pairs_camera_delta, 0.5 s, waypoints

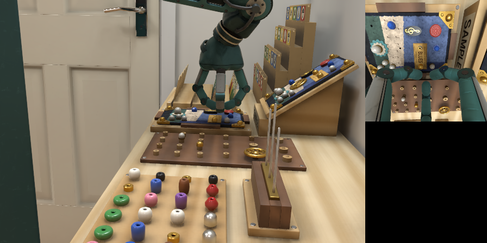R 83 -24 854, 1 96 28, 80 16 -58, 18, tips 0 -18 137, 15 9 136, -15 9 137. Base. Camera 248, 2 -96 -27

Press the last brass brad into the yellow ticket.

position x=-34 y=+26 z=-89 rotation rx=-3.6 ry=-34.4 rz=-15.7 grip=-1 thumb thumb_x=+0 thumb_y=+1 thumb_z=+0 index index_x=+0 index_y=-1 index_z=+0 middle middle_x=+0 middle_y=+0 middle_z=+0 | base forward=+0 left=+0 turn_left=-0.1
